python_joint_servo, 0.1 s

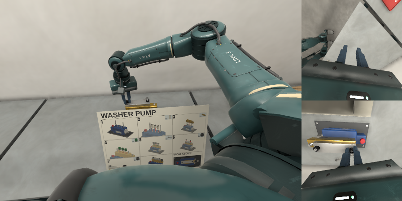R joints 100 28 -113 85 -79 73 62, 516 -140 178, 0 0 -100, 16 99 0, 12. L joints 120 62 -122 94 -77 84 -62, 468 372 270, 0 1 -100, 100 0 0, 28. Torso joints 478. Base. Head -30 45. Camera 100 -41 588, 61 -35 -71, -50 -87 0
right.servo_j([1.742, 0.489, -1.979, 1.478, -1.379, 1.267, 1.089])
right.gripper.move(0.012)
left.servo_j([2.094, 1.076, -2.130, 1.644, -1.342, 1.471, -1.082])
left.gripper.move(0.028)
torso.move(0.478)
base.move(0.000, 0.000, 0.000)
head.move(-0.519, 0.784)

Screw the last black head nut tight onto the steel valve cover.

right.servo_j([1.761, 0.474, -2.013, 1.476, -1.361, 1.251, 1.613])
right.gripper.move(0.000)
left.servo_j([2.091, 1.076, -2.132, 1.645, -1.344, 1.468, -1.083])
torso.move(0.479)
